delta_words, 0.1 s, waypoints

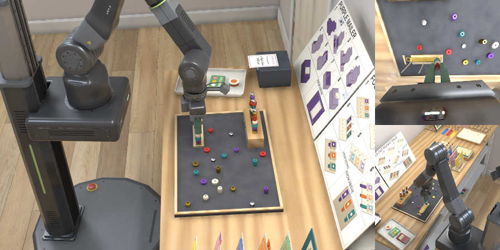R -41 1166 1389, 0 100 0, 9 0 -100, 12. Camera 1244, -4 64 77, 100 6 0

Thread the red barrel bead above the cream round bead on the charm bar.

R down 4 away 1 ccw 1 close 12
